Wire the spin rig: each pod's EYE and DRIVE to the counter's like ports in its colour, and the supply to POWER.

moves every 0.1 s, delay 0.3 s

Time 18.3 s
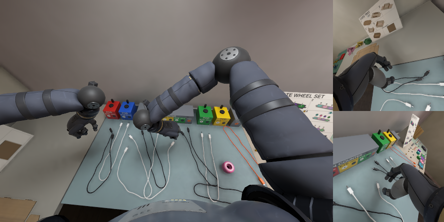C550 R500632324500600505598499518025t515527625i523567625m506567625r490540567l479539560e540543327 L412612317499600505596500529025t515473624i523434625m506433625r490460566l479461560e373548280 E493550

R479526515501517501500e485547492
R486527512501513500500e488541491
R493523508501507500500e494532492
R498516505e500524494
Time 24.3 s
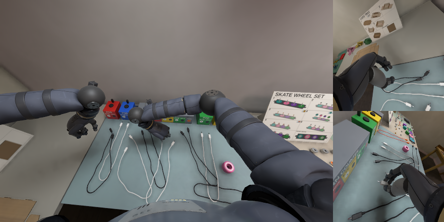C550 R492647330502599512596502473006t515536624i524557626m507557625r490543556l478541551e539576324 L412612317499600505596500529025t515473624i523434625m506433625r490460566l479461560e373547280 E493550

R502504520497501500500
R502505525496501500500
R502506527496501500500
R502507528495501501500t502516495i498491497m499493497
R502506528496501501500t502518494i498490497e491506497
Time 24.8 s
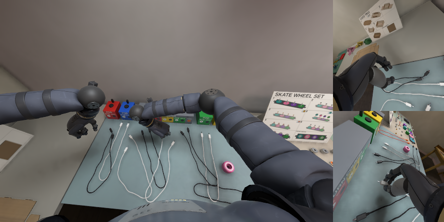C550 R492648333502599511596501472006t515536624i524557626m507557625r490543556l478541551e539575325 L412612317499600505596500529025t515473624i523434625m506433625r490460566l479461560e373547280 E493550

R501504524498501500500m499492496e492510495
R501502517499500500500t502518493e493509496
R501500512i498489496e497506497
R501500508e497501499
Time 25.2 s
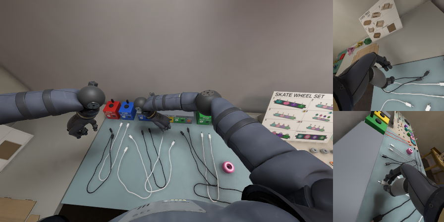C550 R493651347502600503595499470005t515537624i524557626m506557625r490543556l478541551e535576324 L412612317499600505596500529025t515473624i523434625m506433625r490460566l479461560e373547280 E493550

R501500505
R500499504
R500500503
R500500503
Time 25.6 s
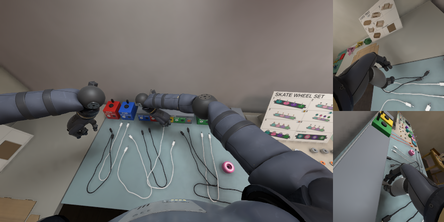C550 R494651352502600502595499470005t514537624i525557626m506557625r490543556l478541551e533579322 L412612317499600505596500529025t515473624i523434625m506433625r490460566l479461560e373547280 E493550

R501500505500502500500
R501500508500503500500
R501500511500505500500
R501500513501506500500
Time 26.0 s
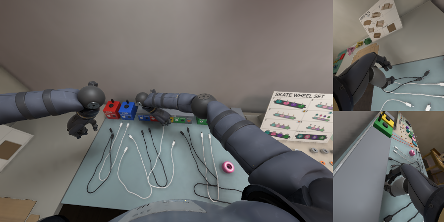C550 R494651354501600502595499470005t514537624i525557626m506557625r490543556l478541551e532579322 L412612317499600505596500529025t515473624i523434625m506433625r490460566l479461560e373547280 E493550

R501501514501506500500
R501501515501506500500
R501501515501507500500
R501502516502507500500
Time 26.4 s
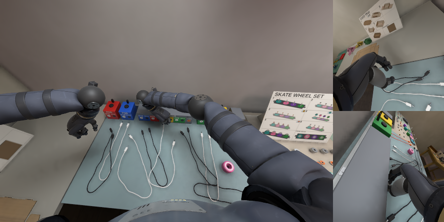C550 R494651357502600501593499464005t512538624i525557626m506558625r490543556l478541551e529579322 L412612317499600505596500529025t515473624i523434625m506433625r490460566l479461560e373548280 E493550

R502502517502503500500
R504501518501499500500
R504500519500502500500
R503499519501507500500
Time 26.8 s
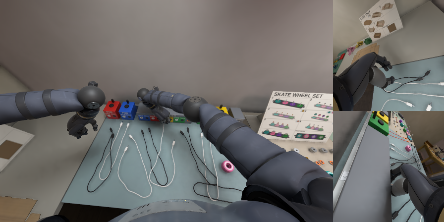C550 R493652360502600501589499455004t510541623i525559627m506562626r490543556l478541551e523580321 L412612318499600506596500529025t515473624i523434625m506433625r490460566l479461560e373548282 E493550

R503499519
R504500519500502500500
R505500519500500500500
hold
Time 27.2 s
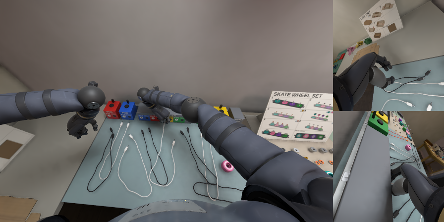C550 R493651361501600502588499453003t508544622i525560627m505565627r490543556l478541551e522580321 L412611318499600506596500529025t515473624i523434625m506433625r490460566l479461560e373548282 E493550

hold
R503501518
hold
R502502518500501499500
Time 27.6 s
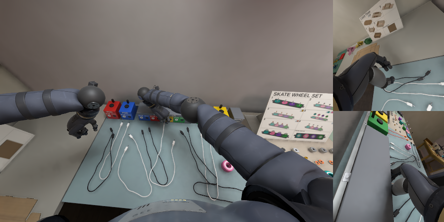C550 R493651361501600502588500453003t507546621i526561627m505566627r490543556l478541551e522580321 L412611318499600506596500529025t515473624i523434625m506433625r490460566l479461560e373548282 E493550

R502502519
hold
R503501517
R504501512500497498500
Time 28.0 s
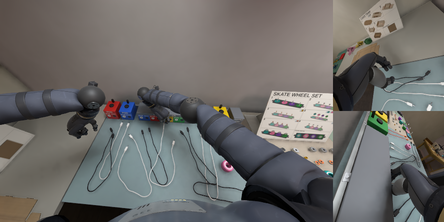C550 R492651361501600502588500453002t507547621i526562627m505567628r490543556l478541551e520580321 L412611318499600506596500529025t515473624i523434625m506433625r490460566l479461560e373548282 E493550

R504502506500493498500
R505501501499488499500
R504501498499486499500
R503501497500491499500
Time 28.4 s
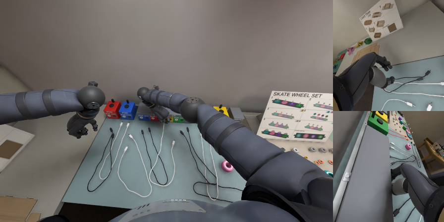C550 R493651361501600502589500455003t508546621i526562627m505567628r490543556l478541551e523579321 L412611318499600506596500529025t515473624i523434625m506433625r490460566l479461560e373548282 E493550

R502501497
hold
hold
R501500501t505515495
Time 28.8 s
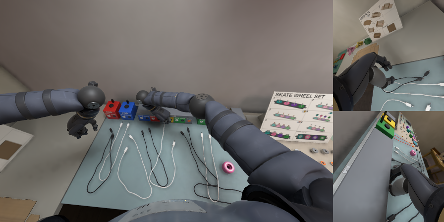C550 R494651357501600502595500469004t512541623i526559627m506560626r490543556l478541551e531578322 L412612317499600505596500529025t515473624i523434625m506433625r490460566l479461560e373547280 E493550

R500500503t504508498i497493497m500494497r500499502l500500501
Rt503496500i498501498m500501498r500499504l500499503
R500499501t503488501i500507499m501506499r500497507l501498507
R500491498t503487501i500508499m501507499r500498508l501499504
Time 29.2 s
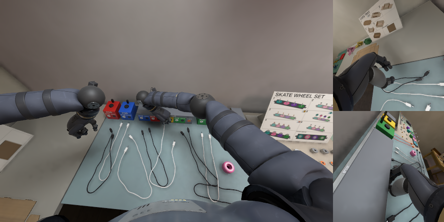C550 R494651357501600502595500470004t512540623i526559627m506560626r490543556l478541551e531578322 L412612317499600505596500529025t515473624i523434625m506433625r490460566l479461560e373547280 E493550

R500482492t502490501i499507500m501507500
R499476481t500496500i499503500m500503500r500500502l500500502
R498474472r500500501e516483508
R497478468m500499500e512478507
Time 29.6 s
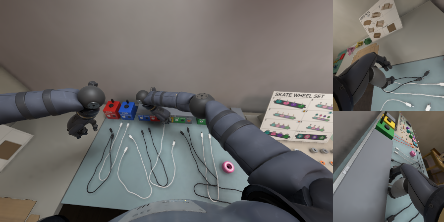C550 R494650357501600502595499470019t515530624i525564625m506565625r490540563l479539557e531577322 L412612317499600505596500529025t515473624i523434625m506433625r490460566l479461560e373547279 E493550

R498485470m500499500l500500501e505477506
R499491478e501482504
R499494486e499489502
R500497492l501500501e499492501
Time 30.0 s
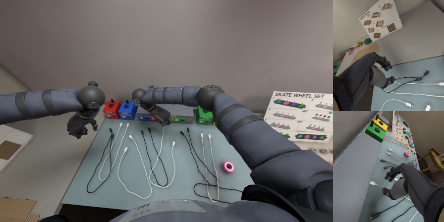C550 R493639346501600503595500470026t515526624i524567625m507568625r490540566l478539558e537570326 L412612317499600505596500529025t515473624i523434625m506433625r490460566l479461560e373547280 E493550

R500499496499500500500e499494500
Re498497500
hold
hold
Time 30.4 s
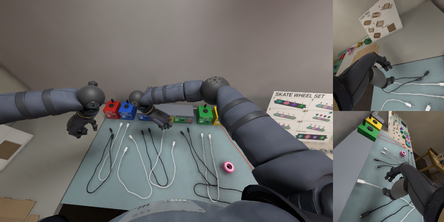C550 R493636339501600503595499470026t515526624i524567625m507567625r490540566l478539559e538564327 L412612317499600505596500529025t515473624i523434625m506433625r490460566l479461560e373547280 E493550

hold
hold
R500498500e500497500 L500497500e500498500
R500491500e500491500 L500491500e500491500
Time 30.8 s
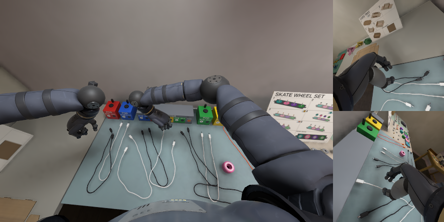C550 R492636339501600502595499470026t515526624i524567625m507567625r490540566l479539560e538563327 L412612317499600505596500529025t515473624i523434625m506433625r490460566l479461560e373547280 E493550

R500483500e500484500 L500483500e500484500
R501479500e500480500 L500479499e500481500
R501481500e500480500 L501481499e500480500
R500487500e499486500 L501487500e500485501
hold
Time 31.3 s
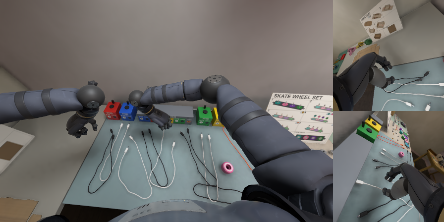C550 R492636339501600502595499470026t515526624i524567625m507567625r490540566l479539560e538563326 L412611317499600505596500529025t515473624i523434625m506433625r490460566l479461560e373547279 E493550

R500499500
hold
hold
L500499499
